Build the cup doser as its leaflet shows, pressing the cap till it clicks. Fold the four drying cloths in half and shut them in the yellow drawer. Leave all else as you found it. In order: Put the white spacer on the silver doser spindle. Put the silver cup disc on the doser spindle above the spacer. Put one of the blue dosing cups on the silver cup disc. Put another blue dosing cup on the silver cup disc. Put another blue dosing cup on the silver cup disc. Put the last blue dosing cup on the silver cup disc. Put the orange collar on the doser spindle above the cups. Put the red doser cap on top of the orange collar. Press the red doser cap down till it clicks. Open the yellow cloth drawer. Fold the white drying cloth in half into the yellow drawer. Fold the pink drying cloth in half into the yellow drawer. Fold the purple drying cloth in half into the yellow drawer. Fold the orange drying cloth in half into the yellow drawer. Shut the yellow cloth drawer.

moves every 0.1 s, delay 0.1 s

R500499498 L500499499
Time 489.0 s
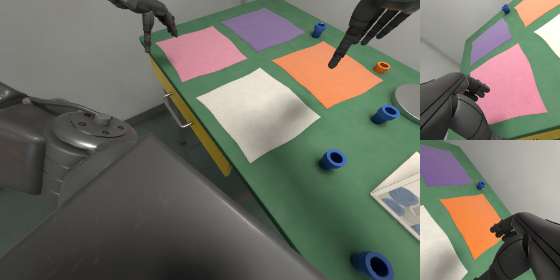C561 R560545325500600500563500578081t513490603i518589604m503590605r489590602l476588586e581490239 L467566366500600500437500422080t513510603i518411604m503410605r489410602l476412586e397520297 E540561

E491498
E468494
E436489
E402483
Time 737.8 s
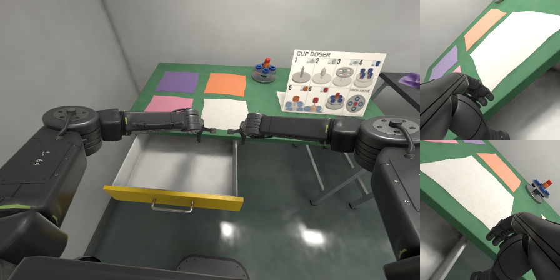C550 R536639371500600500507500600050t513508604i518571605m503571605r490571602l477573592e588564302 L489639375501600501492501400049t513492605i518430606m503429605r489429602l477427592e425568313 E505550

L499499499
hold
hold
hold
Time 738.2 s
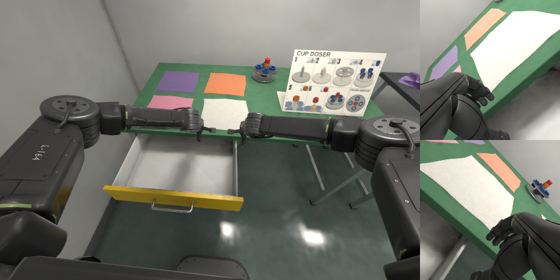C550 R536638371500600500507500600050t513508604i518571605m503571605r490571602l477573592e588564302 L488638375500600500492500400049t513492605i518430606m503429605r489429602l477427592e427563315 E505550

hold
B503500500
B511499500
B521499500
B530499500
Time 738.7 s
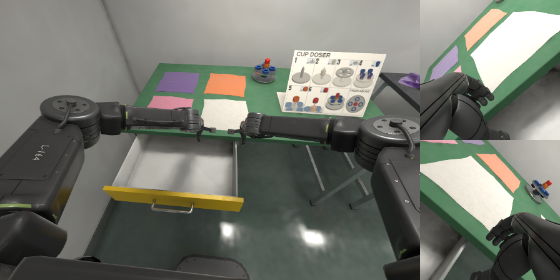C550 R536638372500600501507499600050t513508604i518571605m503571605r490571602l477573592e588564304 L488638376500600501492501400049t513492605i518430606m503429605r489429602l477427592e427563316 E505550

B537498500
B543497500
B547498500
B549498500
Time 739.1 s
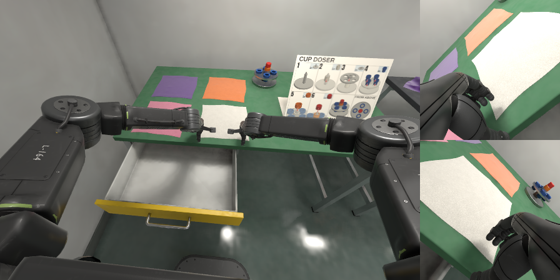C550 R536639372500600500507500600050t513508604i518571605m503571605r490571602l477573592e587564302 L488639375500600500492500400049t513492605i518430606m503429605r489429602l477427592e427563315 E505550

B549498500
B546497500
B541498500
B534498500
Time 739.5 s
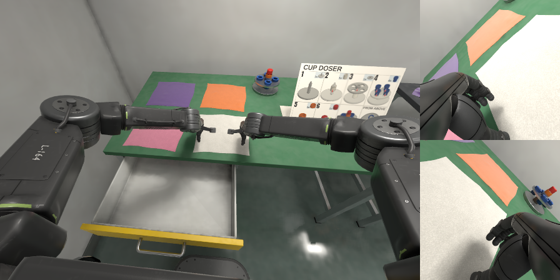C550 R536639371500600500508500600050t513508604i518571605m503571605r490571602l477573592e588564302 L488639375500600500492500400049t513492605i518430606m503429605r489429602l477427592e427563314 E505550

B527499500
B518499500
hold
hold
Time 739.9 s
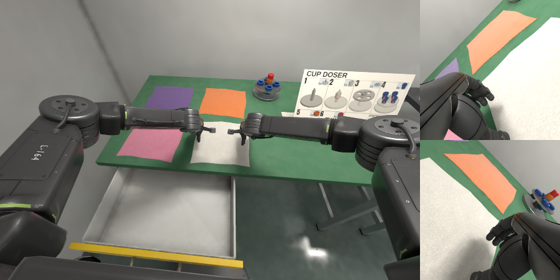C550 R536639370500600500507500600050t513508604i518571605m503571605r490571602l477573592e588564301 L488638374500600500492500400049t513492605i518430606m503429605r489429602l477427592e426563314 E505550

hold
hold
hold
hold
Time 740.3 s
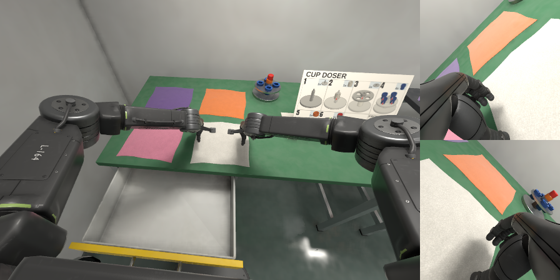C550 R536638371500600500508500600050t513508604i518571605m503571605r490571602l477573592e588564303 L488638375500600501492501400049t513492605i518430606m503429605r489429602l477427592e427563316 E505550

hold
hold
hold
R501503499 L501503498
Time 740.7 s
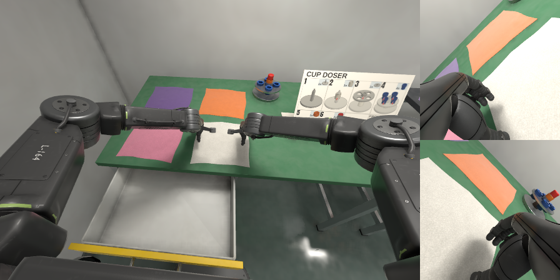C550 R536638371500600500507500600050t513508604i518571605m503571605r490571602l477573592e588564302 L488638375500600500492500400049t513492605i518430606m503429605r489429602l477427592e427563315 E505550

R502507501 L502508499
R503513502 L503513499
R503515502 L504515499
R503515501 L504515499
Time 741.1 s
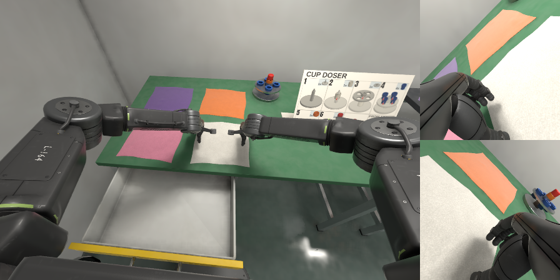C550 R536640372500600500507500600050t513508604i518571605m503571605r490571602l477573592e587565302 L489640375500600500492500400049t513492605i518430606m503429605r489429602l477427592e428564315 E505550

R503512501 L503512499
R502508500 L502508499
hold
hold
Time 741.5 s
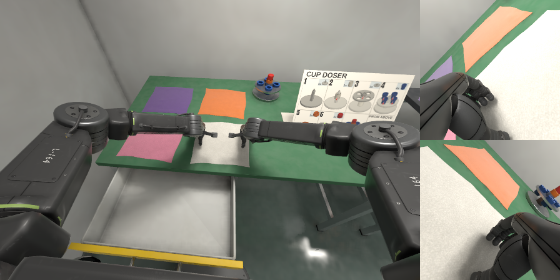C550 R537645372500600500507500600050t513508604i518571605m503571605r490571602l477573592e586568302 L490645375500600500492500400049t513492605i518430606m503429605r489429602l477427592e430568315 E505550

hold
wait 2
R500501499 L500501499
R500502499
R500503499 L500502498
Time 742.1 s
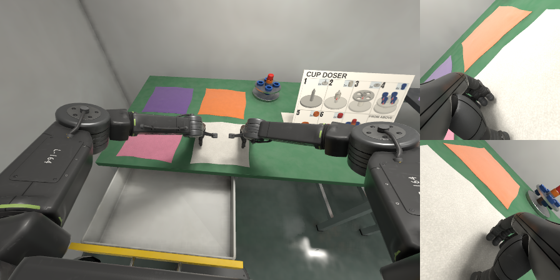C550 R537646373500600500507500600050t513508604i518571605m503571605r490571602l477573592e586568302 L490646375500600500492500400049t513492605i518430606m503429605r489429602l477427592e430568315 E505550

R500503498 L500502498
R500503498 L500502498
R500503498 L500502499
R500503499 L500503499
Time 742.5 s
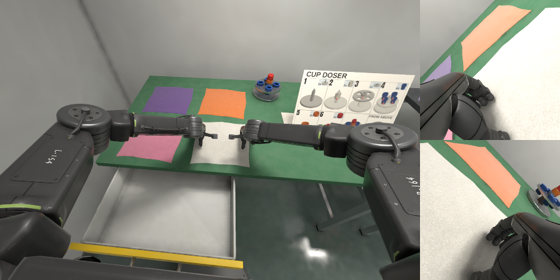C550 R537647372500600500507500600050t513508604i518571605m503571605r490571602l477573592e586569302 L490647375500600500492500400049t513492605i518430606m503429605r489429602l477427592e430569315 E505550

R500504499 L500503499
R500503499 L499503499
L499504499
hold
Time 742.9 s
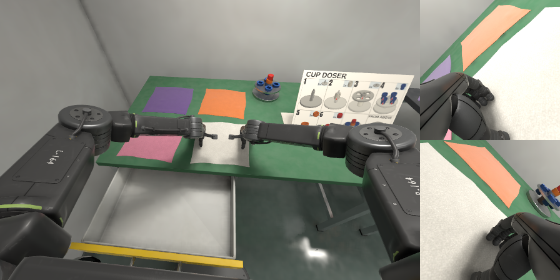C550 R537647373500600501507499600050t513508604i518571605m503571605r490571602l477573592e585569303 L490647375500600501492501400049t513492605i518430606m503429605r489429602l477427592e431569315 E505550

hold
Rt500503500i500497500m500497500r500497500l500497500 Lt500496500i500502500m500502501r500503500l500502500
Rt500505500i500495500m500495500r500495500l500495500 L500503499t500494500i500504500m500505501r500505500l500504500
Rr500495500l500495500 Lm500505500r500505500
R500502499i500495500r500495500l500495500 Lt500495500i500505500r500505500l500503500
Ri500495500m500495500r500495500l500495500 L499503499t500495500i500505500m501500500r500505500l500503500
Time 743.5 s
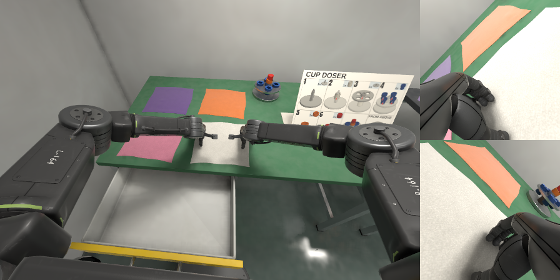C550 R537647373500600501507499600049t512508604i518569605m503570605r490567602l477568592e585569303 L490647376500600501492501400046t512490605i518433606m503430605r489433602l477431592e431569316 E505550

Ri500495500r500495500l500495500 L499502499i500505500r500505500l500503500
Rt500505500i500495500m500495500r500495500l500495500 Li500506500r500505500l500503500
R500503498t500505500i500495500m500495500r500495500l500495500 Lr500505500l500503500
Rt500505500i500495500r500495500l500495500 Li499507499r500505500l500503500
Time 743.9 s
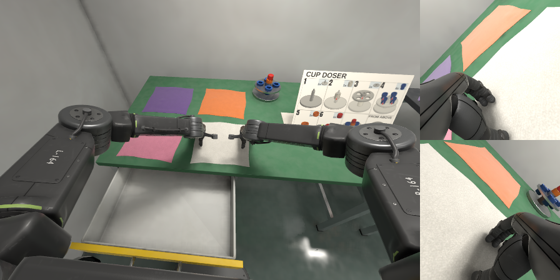C550 R537647373500600501507499600045t512510604i518566606m503567605r490561602l477562592e585569303 L490647376500600501492501400044t512490605i518435606m503430605r489439602l477435592e431569315 E505550

Rt500506500i500494500m500495500r500495500l500495500 Lt500495500i499503499r500505500l500503500
R500502498r500495500l500495500 Lt500495500r500505500l500504500
Rt501506500i500494500m500495500r500495500l500495500 Lt500495500r500505500l500504500
Rt501506500i500493500m500495500r500495500l500495500 Lt500494499r500505500l500504500
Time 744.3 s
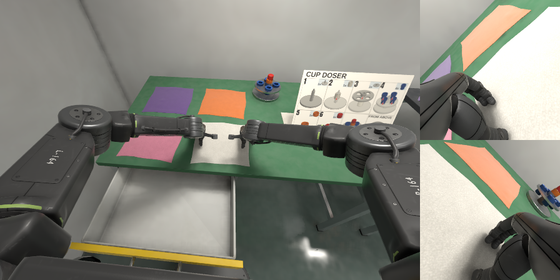C550 R537647373500600501507499600040t512512605i518565606m503564605r490554602l476555592e585569303 L490647375501600500492500400041t512487605i517438605m504429605r489446602l477439592e431569315 E505550

R501503499t500506500i500492499m500494500r500495500l501495500 Lr500505500l500505500
Rt500506500i500491499r500495500l501494500 Lt500497499r500501500l500499500
Rt500507499i500497499m500494499r500495500l500495500 Lt501483497i500508499m500505500r500489500l500495500
Rt500508500m500498500r500495500l500495500 Lt503468490i500517496m500510499
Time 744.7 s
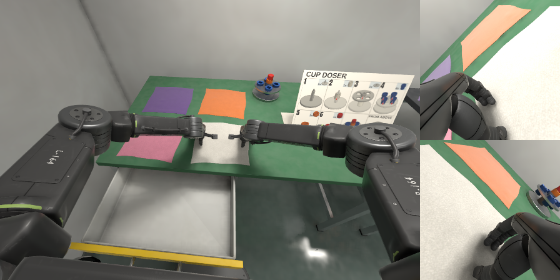C550 R537647373500600501507499600031t512516605i518558606m503562606r490548602l477549592e585569303 L490647375500600500492500400038t512485604i517438605m504430605r489451602l477443592e431569315 E505550

R501503498t500508499r500495500l500495500 L500503499t505460481i500523492m500514497r500493500l500498500
Rt500503499i500499500m500498499r500499500l500497500 Lt504471484i500518493m500516497r500501500l500503500
Rt502519495i500490498m501493498r500510500l500510500 Lt503484491i499514495m500513498r500505500l500506500
R500499499500500500500t504533487i499482495m501488497r500510500l500512500 L500499499500500500500t498518508i499494503m500497502r500502500l500501500
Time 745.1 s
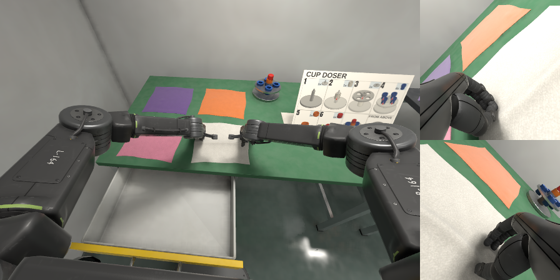C550 R537647373500600501507499600028t512520605i518559605m503562606r490543602l477543592e586569303 L490647375500600501492501400000t514456596i518452602m504439603r489441602l477439592e431570315 E505550

R500499499t506541478i499478491m501486496 L500499499t499513508i499498503m500499503r500506500l500504500
Rt504528482i499482492m500489496r500500499l501501500 Li500499502m500501502r500506500l500506500
Rt504523485i500480492r500498500l500498500 Lt500502502i500501501r500506500
Rm500493498r500497500l500497500 Lt500498501i500503501m500504501r500506500l500506499
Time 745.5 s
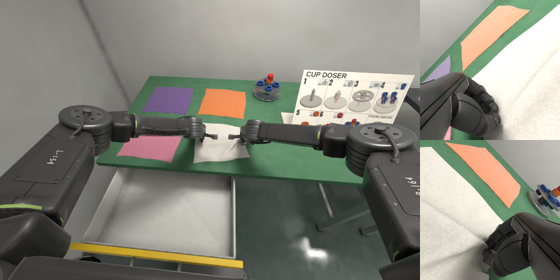C550 R537647373500600501507499600000t513540599i515552604m504551603r490552602l477554592e585569303 L490647375501600501492501400006t513467604i517452605m504445605r489447603l477445592e431569315 E505550

Rt505523485i503478491m500492498l500497500 Li500503501r500506500l500506500
Rt504524484i501477490m500492497r500497500l500497500 Lt500496500i500505500m500505500r500506500l500506500
Rt504525484m500492497 Lt500495500i500506499m500501500r500506499l500505500
Rt504525483i501476490m501492497r500498500 Lt500495500i500506499r500506499l500506500
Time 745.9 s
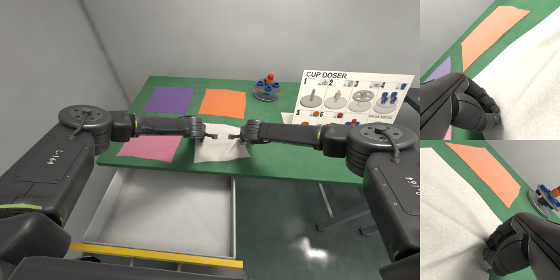C550 R537647373500600501507499600000t514541599i516552605m503550604r489549602l477550592e585569302 L490647376500600501492501400002t513466605i517455606m504447606r489455603l477453592e431569315 E505550

Rt504525483r500498500l500499500 Lt500494499i500506498r500506500l500506500
Rt504526482i500475489m501491496l500498500 Lt501483493i499510496m500506498r501500500l500501500
Ri500475489m500491496r500498500 Lt504468482i498518491m500511495r501499500
Lt507458471i497524487m500514494r500499500l500499500
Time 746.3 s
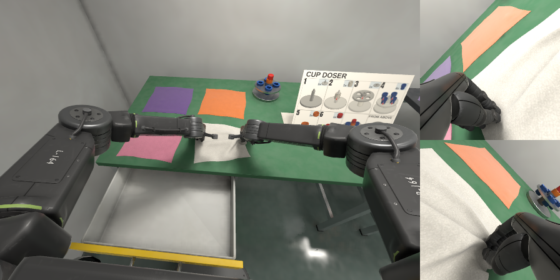C550 R537647373500600501507499600000t515541600i517552605m504549604r489546602l476548592e586569302 L491647375501600501492501400000t512464605i518458605m504447605r489461602l477459592e431569315 E505550

Ri498474488m500490496 Lm500509496
Rt503526482r500499500l501499500 Lt509468476i497521488
Lt508470477m501510496
hold
Rr500499500 Lt508470478
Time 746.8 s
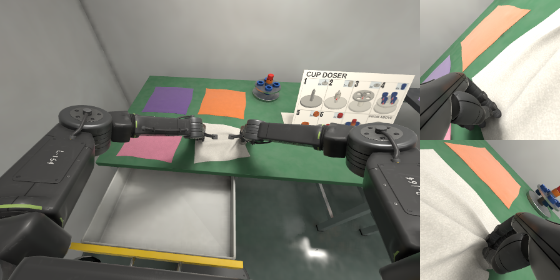C550 R537647373500600501507499600000t515542600i518552606m503549604r489544602l477546592e586569302 L490647375500600501492501400000t510453601i518463604m503451604r489460602l477458592e431569315 E505550

Rm501490495l500499500 Li497518489
Rt504526481 L499498499t505486491i499505497m501501499r499490502l497492502
Rm500490495 L499495499t503517504i501479504m500487502r498476503l497478502
L499493499t502545504i502461502m500470501r500465500l499467499
L500492499i501465502r500471498l502473496
Ri498473487 L501493499t501535500i499475498m500482499r502483497l502485496
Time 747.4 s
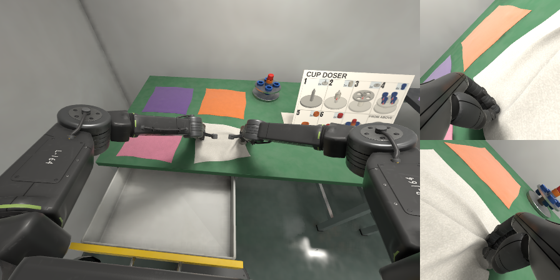C550 R537647373500600501507499600000t515542600i518552606m503549604r489544602l477545592e586569302 L490646375500600501492501400014t511467604i519445607m503437606r488437605l473436594e430569315 E505550

Lr501493498l503493497
Li499495499l501494497
L500499499
hold
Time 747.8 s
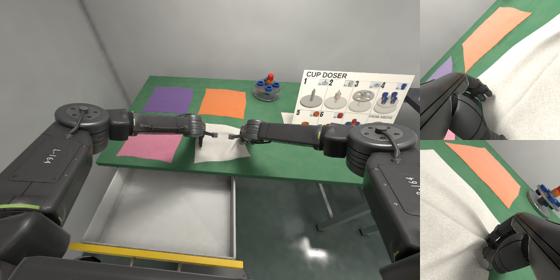C550 R537647373500600501507499600000t515542600i518552606m503548604r489543602l477545592e586569302 L490645375500600500492501400069t512501605i518420605m503419605r489419602l477423591e430568315 E505550

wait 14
L500501499
L501504499
L502506498
L502508498
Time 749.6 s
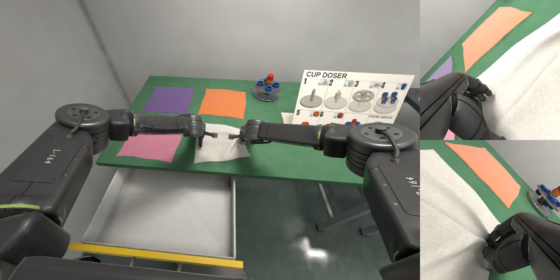C550 R537647373500600501507499600000t515542600i518552606m503548604r489543602l477545592e586569302 L490645375500600501492501400070t512502604i518419605m503419605r489419602l477422590e430568315 E505550

L502508498
L501507499
hold
Lt501499500m501500501
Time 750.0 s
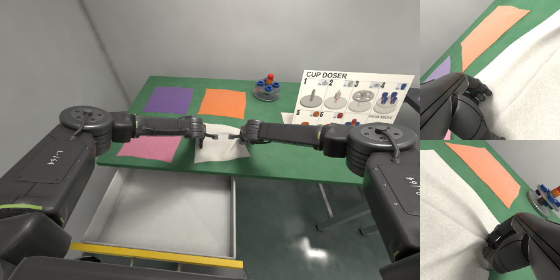C550 R537647373500600501507499600000t515542600i518552606m503548604r489543602l477545592e586569303 L491647375500600501492501400071t512503604i518419605m502419605r489419602l477422590e431570315 E505550

L500503499
L500503498499500500500
Lt502499501m502500501
hold
L500503499
Lt502499500
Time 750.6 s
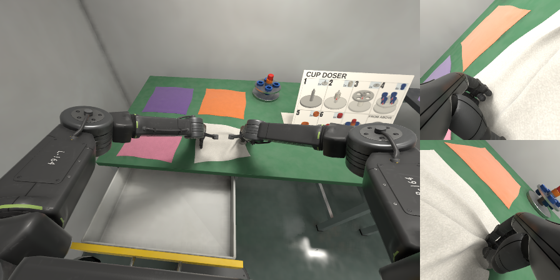C550 R537647373500600501507499600000t515542600i518552606m503548604r489543602l477545592e586569303 L491647376500600501493501400071t512503605i518419605m503419605r489419602l477421590e431570315 E505550

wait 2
Lm502501501
hold
Lt501496500i500502500m501504501r500504500l500504501
L501503498t500494500i500505500m500505500r500506500l500506502
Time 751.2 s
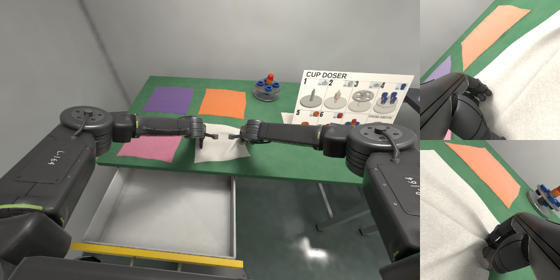C550 R537647373500600501507499600000t515542600i518552606m503548604r489543602l477545592e586569303 L491647376500600501493501400071t513503604i518419605m503419605r489419602l477421590e431570315 E505550

L501502498r500506500
Lt500494500i500505500m500506500r500506500l499503500
Lt500493501i500505500r500506500l499501499
L500503498t500493501i500505500r500505500l499499499
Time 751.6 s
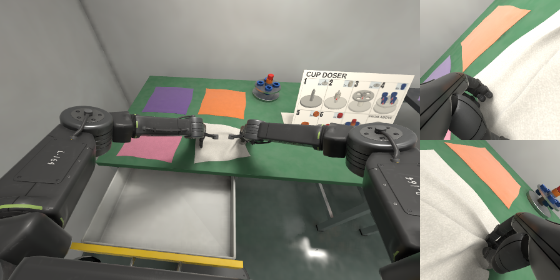C550 R537647373500600501507499600000t515542600i518552606m503548604r489543602l477545592e586569303 L491647375500600501493501400064t512499604i518425605m503420605r489427602l478431593e431570315 E505550

Li500505500r500505500l499498498
L500502499t501495500i500505500m501506501r500505500
Li500505500r500505500
Li500505500r500505500l500502499
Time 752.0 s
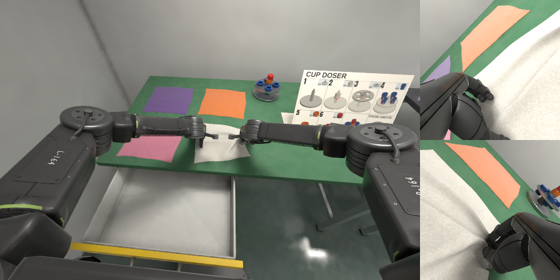C550 R537647373500600501507499600000t515542600i518552606m503548604r489543602l477545592e586569303 L491647376500600501492501400059t512497605i518430605m503421605r489434602l477431592e431570315 E505550

L500503498t500495500i500505500r500505500l500505500
Lt500495500i500505500r500505500l500506500
Lt500494500i500505500r500505500l500506500
Li500505500m501500500r500505500l500506500
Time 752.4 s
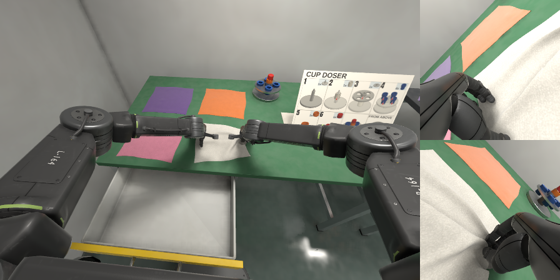C550 R537647373500600501507499600000t515542600i518552606m503548604r489543602l477545592e586569303 L491647376500600501492501400053t512495604i518435605m503422605r489440602l477436592e431570315 E505550

Lt500494500i500505500r500505500l500505500
L500502498i500506500r500505500l500505500
Lt500494500i500503500r500505500l500505500
L500503498t500494500i500501499r500505500l500505500
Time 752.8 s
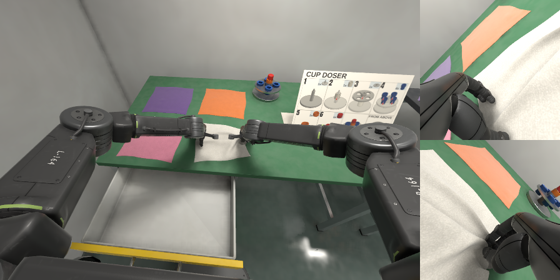C550 R537647373500600501507499600000t515542600i518552606m503548604r489543602l477545592e586569303 L491647376500600501493501400050t512491604i518435606m503421605r489446602l477443592e431570315 E505550

Lt500494500r500505500l500505500
Lr500505500l500505500
Lt501494500r500505500l500505500
Li500499500m500501500r500505500l500505500
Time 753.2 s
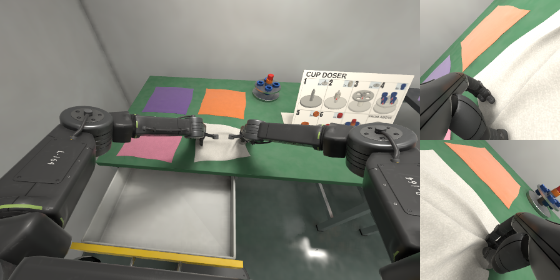C550 R537647373500600501507499600000t515542600i518552606m503548604r489543602l477545592e586569303 L491647375500600500493500400047t512488604i518436605m503420605r489452602l477448592e431570315 E505550

L500502499t501494500r500505500l500505500
Lr500505500l500505500
Lt501493500r500505500l500505500
Ll500505500
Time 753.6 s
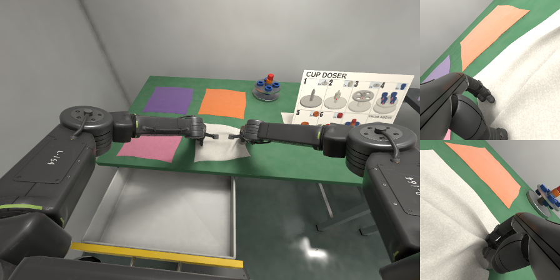C550 R537647373500600501507499600000t515542600i518552606m503548604r489543602l477545592e586569303 L491647375500600500492500400047t512487605i518435605m503420605r489459602l477455592e431570315 E505550

Lt501490499i500503500m500503501r499493501l498498501
Lt503473493i500512498m500508500r500473500l499480501
Lt505459483i499520495m501513499l501474500
Lt505462480i499521493m501517498r501485499l502483499
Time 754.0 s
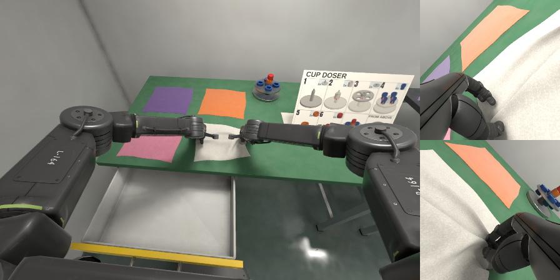C550 R537647373500600501507499600000t515542600i518552606m503548604r489543602l477545592e585569303 L491647375500600500492500400025t514470602i518443604m503421605r488444603l475446593e431570315 E505550

L499502498t503478488i500515495m501517499r501499499l502496498
L499502498t502486493i500516495m500514499r501504500l501503499
Lt502486492i499519493m500510499r500506500l500505500
L500502498t502488493i499520493m500509499r500506500l500505500
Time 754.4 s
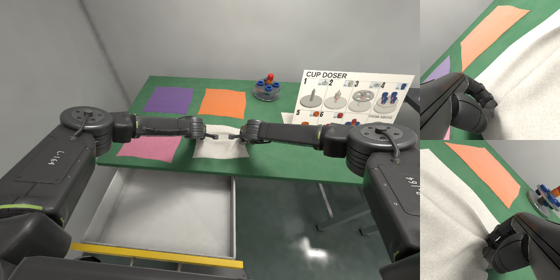C550 R537647373500600501507499600000t515542600i519552606m503548604r489543602l477545592e586569302 L491647375500600501492501400000t515451595i518448604m504436604r490439602l477437592e431570315 E505550

Lt503486492i500521492m500506499r500505500l500505500
L500503498t503485491i498522491m500504499r500504500l500504500
Li497514494m500504500r500504500l500505500
Lt506487492i499514494m500505500r500504500
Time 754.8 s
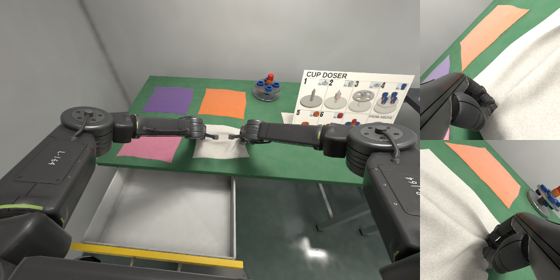C550 R537647373500600501507499600000t515542600i519552606m503548604r489543602l477545592e586569302 L491648375500600500492501400000t511447594i518458602m503443602r489444602l477443592e431570315 E505550

R500499499 L500499499500500500500t501518511i500495504m500500503r500505500l500504500
Lt502517510i500496503m500501502r500506500l500505500
Lt502514509i500500502m500502502r500506500l500505500
Lt503506504i500502501m500503501r500506500l500505500
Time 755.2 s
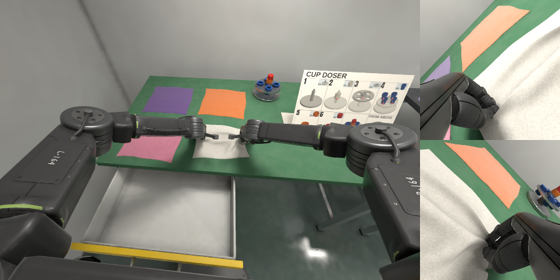C550 R537647373500600501507499600000t515542600i519552606m503548604r489543602l477545592e586569302 L491647375500600501492501400000t510456601i518456604m503444604r489451603l477449592e431570315 E505550

Lt503502502i500503500m500504500r500506500l500505500
Li500504499m500505500r500506500l500505500
Lt503507502i500496500m500507500r500496499l500498500
L499499498t503518501i500487500m501502500r500488499l500490500
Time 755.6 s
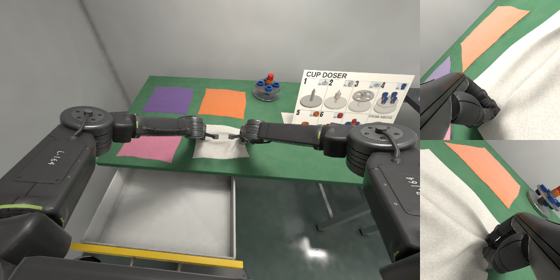C550 R537647373500600501507499600000t515542600i519552606m503548604r489543602l477545592e586569302 L491647375500600501492501400000t509458603i518458605m503445605r489457603l477455592e431570315 E505550

L499497497t504521501i501482501m501495500r500483500l499486500
L499496498t502523500i500480500m501487499r500483500l500484500
L500495498t501526499i499482500m500480499r500483500l500482500
Lt500523500i499483500m500481500r500482500l500482499
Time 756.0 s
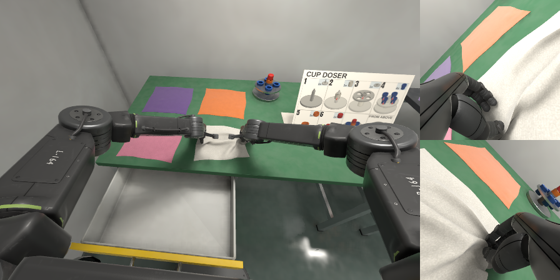C550 R537647373500600501507499600000t515542600i519552606m503548604r489543602l477545592e586569302 L491646375500600501492501400030t513481605i518438606m504438605r489438602l476438592e431570315 E505550

Lt500518500i499484500m500485500r500483500l500484497
Lt500509500i500490500l501491497
hold
hold
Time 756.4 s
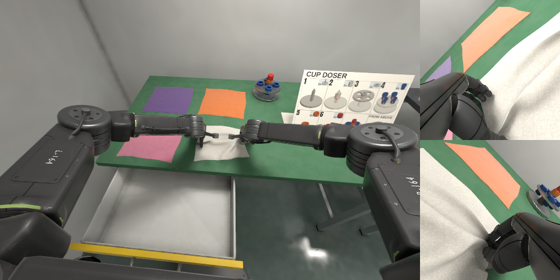C550 R537647373500600501507499600000t515542600i519552606m503548604r489543602l477545592e586569302 L491646375500600500492500400069t513502605i518420606m504420605r489419602l477419590e430569315 E505550

Ll500499500
L500499499
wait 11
L500502498
L501504496
L501505495
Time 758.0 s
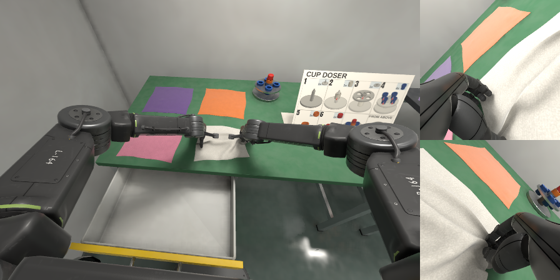C550 R537647373500600501507499600000t515542600i519552606m503548604r489543602l477545592e586569302 L491646375500600500492500400070t513502604i518420606m504419605r489419602l477419589e430569315 E505550

L501505495
L500505496
L500505497499500500500
L500504498t500501500m500501501
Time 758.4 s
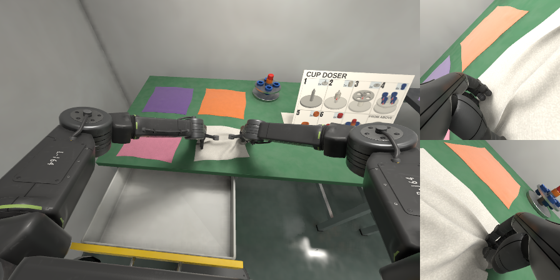C550 R537647373500600501507499600000t515542600i519552606m503548604r489543602l477545592e586569302 L491647374500600501492501400070t513501604i518419606m503418605r489419602l477419589e431570315 E505550

L500503498m500502501
Li500501500
L500502498
Lt500502500m500503501
L500503498
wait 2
Lt500499500i500503500m501505501r500503500l500503501
Lt500492500i500508500m501510501r500509500l500508502
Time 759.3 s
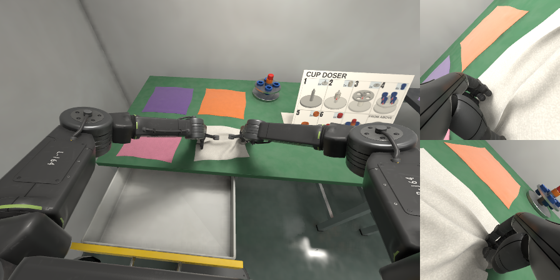C550 R537647373500600501507499600000t515542600i519552606m503548604r489543602l477545592e586569302 L492647374500600501492501400070t512502605i518419605m503418605r489419602l477419589e431570315 E505550

L500502498t500489500i500511500m501513500r500512500l500512502
Lt500489500i500511500m500501500r500512500l499511500
Lt501490500i500511500r500512500l499508499
Lt501489500i500512500r500512500l499508499
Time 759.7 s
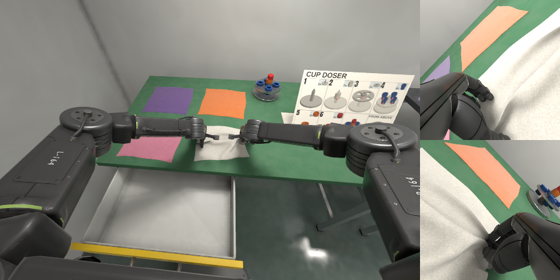C550 R537647373500600501507499600000t515542600i519552606m503548604r489543602l477545592e586569302 L492647374500600500492501400057t512495605i518430605m503420605r489431602l478433593e431570315 E505550

L499503498t501490500i500512500r500512500l500509500
Lt500490500i500499500r500505500l500505500
L499503498t500489499r500504500l500504500
Lt500489499
